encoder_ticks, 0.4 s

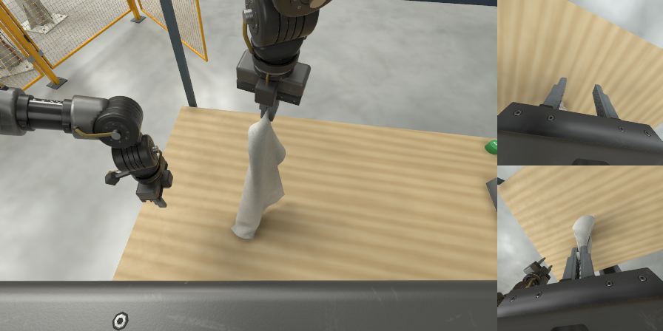R joints 131 1 -121 112 -50 21 38, 467 -40 461, 13 0 -99, -34 -94 -4, 4. L joints 80 35 -112 114 -68 -18 77, 419 242 182, 0 0 -100, 100 0 0, 50. Torso joints 939. Base. Head 0 58. Camera 119 0 820, 53 0 -85, 0 -100 0
3537,2065,666,3319,1476,2287,2483,4,2962,2449,777,3342,1277,1841,2920,50,939,0,0,2048,2047,2708

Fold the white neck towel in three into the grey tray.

3476,2042,611,3274,1491,2194,2447,2,2963,2450,777,3343,1276,1842,2921,50,938,0,0,2048,2047,2708
